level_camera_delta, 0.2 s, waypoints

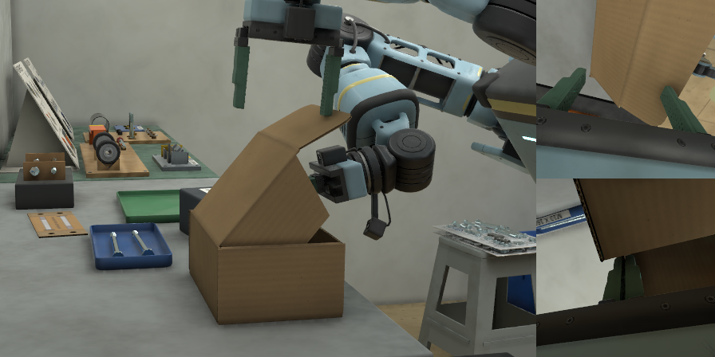R 8 208 1191, -95 21 -21, 21 -3 -98, 2. L 20 69 1054, -9 100 -1, 97 9 24, 100. Base. Camera 320, 0 15 99, 100 -1 0

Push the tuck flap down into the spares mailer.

R500499500500500499498 L508525502500500500501 B500500500
